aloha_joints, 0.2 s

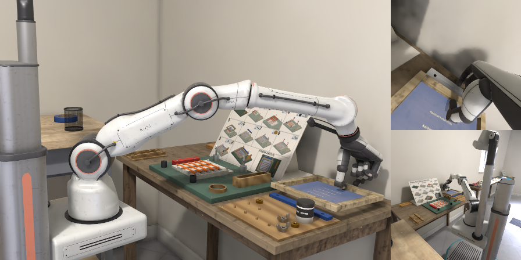R joints 39 55 43 3 65 -60, 737 -451 15, -8 0 -100, 99 -9 -8, 28, tips 23 32 158, 23 101 157, 9 63 92, -14 58 82, -31 58 75. Torso joints 351. Base. Camera -494 -1095 455, 64 74 -20, 76 -65 3
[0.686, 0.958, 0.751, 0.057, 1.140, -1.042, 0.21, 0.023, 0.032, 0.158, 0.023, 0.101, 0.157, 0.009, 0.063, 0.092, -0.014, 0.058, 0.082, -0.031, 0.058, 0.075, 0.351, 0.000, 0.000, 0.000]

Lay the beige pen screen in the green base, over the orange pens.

[0.704, 0.856, 0.830, 0.043, 1.179, -1.062, 0.10, 0.024, 0.051, 0.152, 0.026, 0.083, 0.150, 0.009, 0.063, 0.091, -0.014, 0.060, 0.081, -0.030, 0.058, 0.074, 0.352, 0.000, 0.000, 0.000]
